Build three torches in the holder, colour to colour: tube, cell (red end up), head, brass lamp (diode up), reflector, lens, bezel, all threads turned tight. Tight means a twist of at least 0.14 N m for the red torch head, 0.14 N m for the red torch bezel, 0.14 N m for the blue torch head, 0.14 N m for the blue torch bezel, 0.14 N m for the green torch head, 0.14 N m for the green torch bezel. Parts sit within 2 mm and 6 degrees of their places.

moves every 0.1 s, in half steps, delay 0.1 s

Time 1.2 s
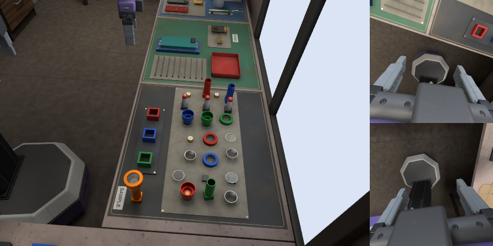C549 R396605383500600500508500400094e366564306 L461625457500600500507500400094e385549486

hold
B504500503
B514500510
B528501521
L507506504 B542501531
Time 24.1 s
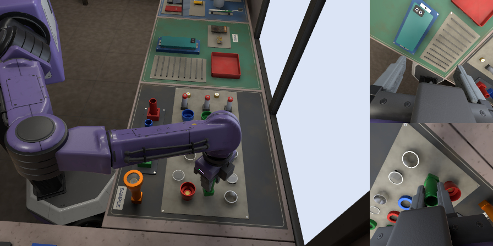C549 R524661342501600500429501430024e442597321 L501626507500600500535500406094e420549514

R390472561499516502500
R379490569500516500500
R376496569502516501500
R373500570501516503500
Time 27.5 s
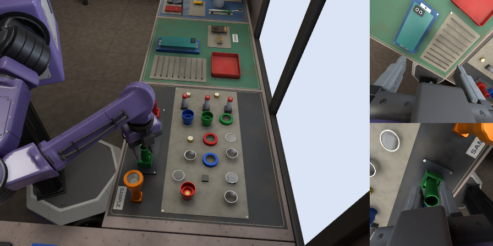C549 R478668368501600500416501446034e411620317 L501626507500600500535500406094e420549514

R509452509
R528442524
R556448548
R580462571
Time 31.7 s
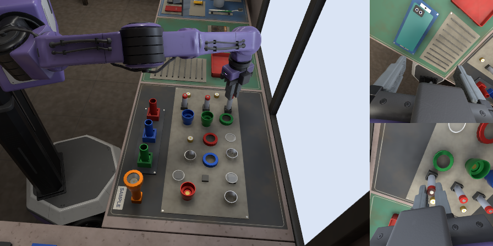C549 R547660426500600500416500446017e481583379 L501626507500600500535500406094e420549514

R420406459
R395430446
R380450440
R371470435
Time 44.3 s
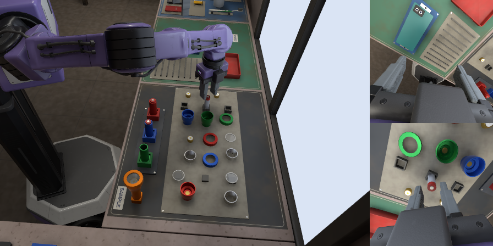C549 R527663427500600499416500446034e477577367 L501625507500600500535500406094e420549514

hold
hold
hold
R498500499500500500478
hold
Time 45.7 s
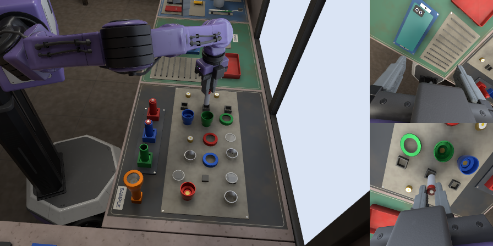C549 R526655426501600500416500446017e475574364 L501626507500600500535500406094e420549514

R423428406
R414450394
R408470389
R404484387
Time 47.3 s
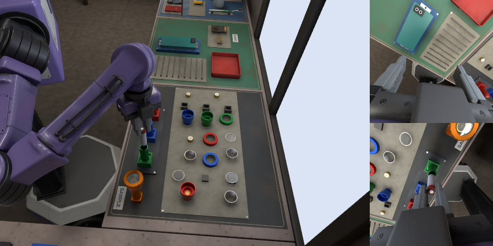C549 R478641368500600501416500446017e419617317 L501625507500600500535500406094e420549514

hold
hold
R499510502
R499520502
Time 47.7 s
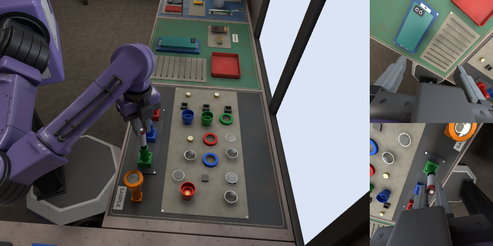C549 R478641367500600500416500446017e418617316 L501625507500600500535500406094e420549514

R501536503
R499546502
R499554502
R500556500
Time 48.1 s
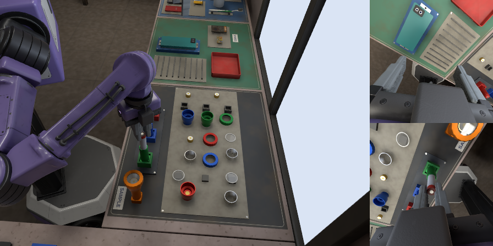C549 R478647368500600500416500446017e417619317 L501625507500600500535500406094e420549514

R500556500
R500554500
R499542502e485524508
R500528500e490518506
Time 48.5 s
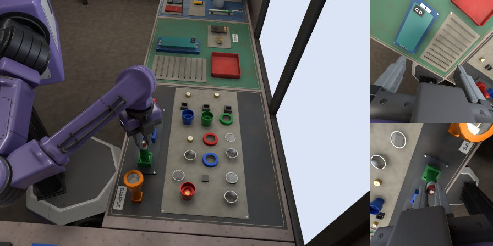C549 R478657368500600500416500446017e414622318 L501625507500600500535500406094e420549514

R500514500501500498500
hold
hold
hold
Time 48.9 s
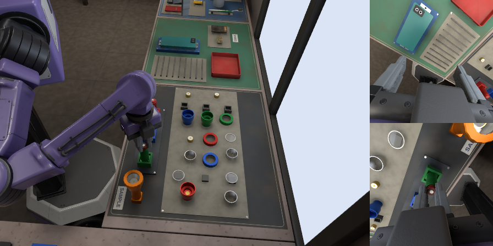C549 R478659368500600500416500446017e412625319 L501625507500600500535500406094e420549514

R500500500500500500540
R500500500500500500540
R500500500500500500529
hold
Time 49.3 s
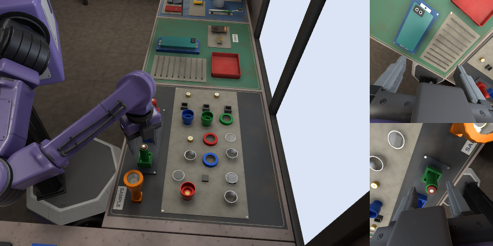C549 R478659368500600500416501446057e412625319 L501625507500600500535500406094e420549514

R500496500
R503484499
R509470491
R533466472
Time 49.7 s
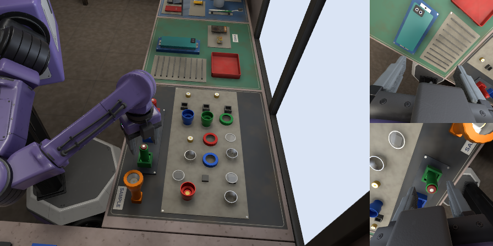C549 R478658368500600500416500446058e412624319 L501625507500600500535500406094e420549514

R559474450
R582486433
R595498422
R601508418
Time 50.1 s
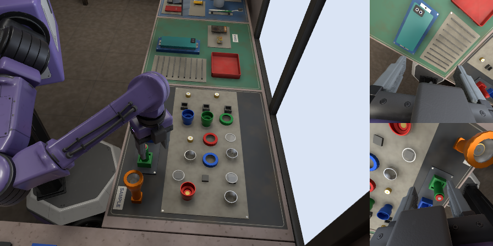C549 R487654360500600501416500446058e417621317 L501625507500600500535500406094e420549514

R599516417
R594528423498500499500e550480504
R583540431
R562548449
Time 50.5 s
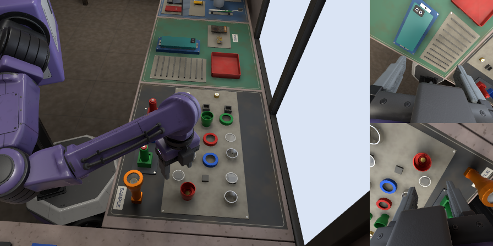C549 R503657347499600501416500446058e425616317 L501625507500600500535500406094e420549514

R538548468498500499500
R517534484
hold
hold
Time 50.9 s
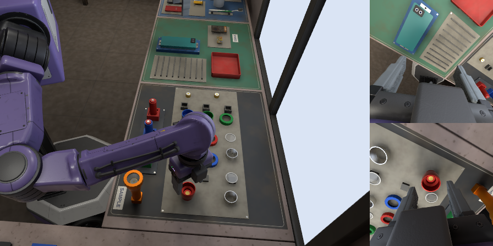C549 R510664341499600500416499446058e429615318 L501625507500600500535500406094e420549514

hold
hold
R499514502
R499526502
R499540502
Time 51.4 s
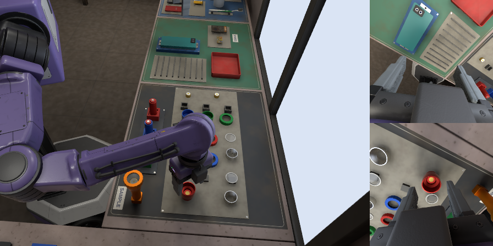C549 R510665341500600500416500446058e429615318 L501625507500600500535500406094e420549514

R500546500
R500544500
R500536500
R500522500
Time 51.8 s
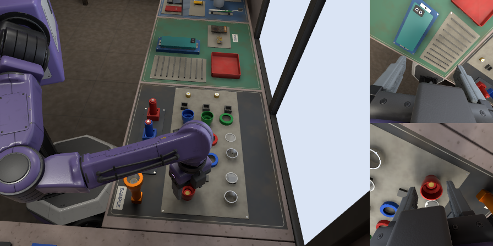C549 R510672341499600500416499446058e429616318 L501625507500600500535500406094e420549514

hold
hold
hold
hold
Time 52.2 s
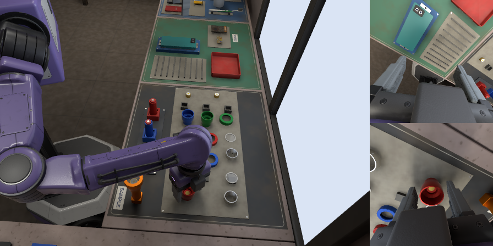C549 R510675341500600500416500446058e429617319 L501625507500600500535500406094e420549514

R500500500500500500479
hold
hold
R500500500500500500493
R500490500500498500500
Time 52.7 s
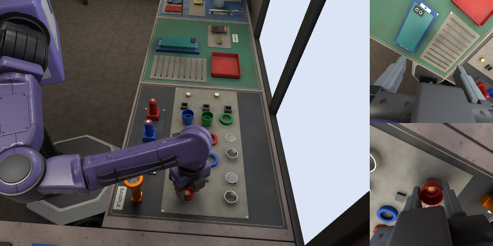C549 R510675341500600500416500446041e429617319 L501625507500600500535500406094e420549514

R500472500500494500500
R497444505500482500504
R494414515500466500500
R485398535500450500500
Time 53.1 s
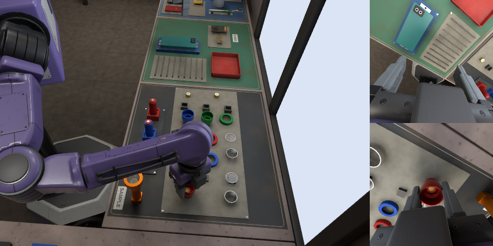C549 R510670341500600500419500441041e429616318 L501625507500600500535500406094e420549514

R476394557500440500500 L499500502
R468406580500434500500
R460424599500432500500
R455444612500432500500
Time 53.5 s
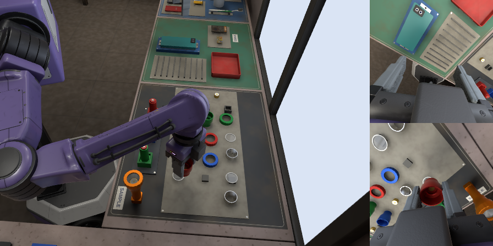C549 R506653351501600500443500418041e429611317 L501625507500600500535500406094e420549514

R449462620500432500500
R447476624500432500500
R448486626500430500500
R448494626502430501500
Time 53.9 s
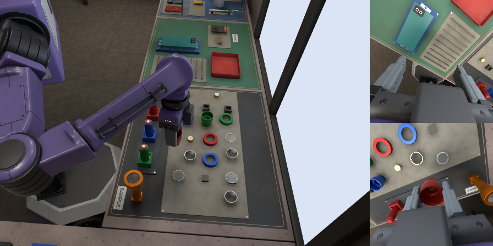C549 R498647370501600499478499403041e433606318 L501626507500600500535500406094e420549514

R447498628501430503500
R447500628502432501500
R447500628502432501500
R448502626502434501500
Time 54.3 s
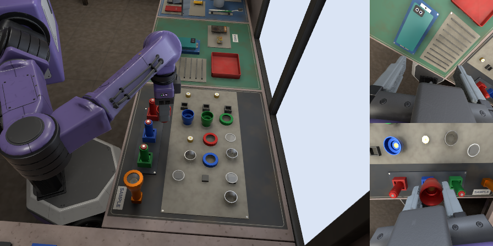C549 R490646391501600499517499401041e442596321 L501625507500600500535500406094e420549514

R448502622502436501500e573404567
R454506607502444501500
R463510585502454501500
R476510557502468501500
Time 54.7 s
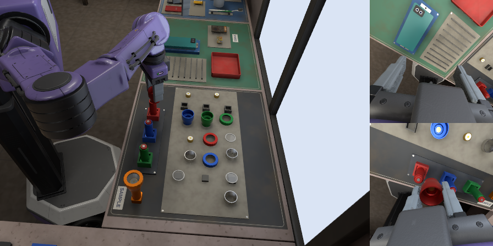C549 R482647410501600499550498413041e454581330 L501625507500600500535500406094e420549514

hold
R493504512
hold
hold
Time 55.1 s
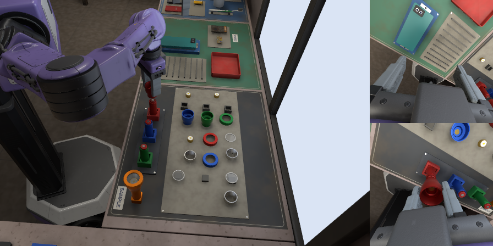C549 R480648415501600500559499419041e459576336 L501626507500600500535500406094e420549514

hold
R502508501
R503518499
R503526499
R501530498
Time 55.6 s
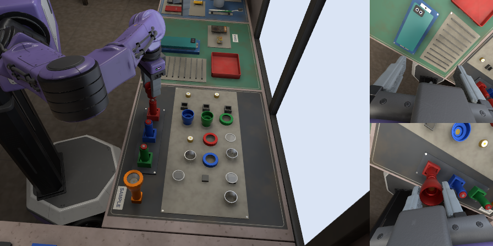C549 R480649415501600500559499419041e459576336 L501625507500600500535500406094e420549514

R500528500
R500526500
R500518500
hold
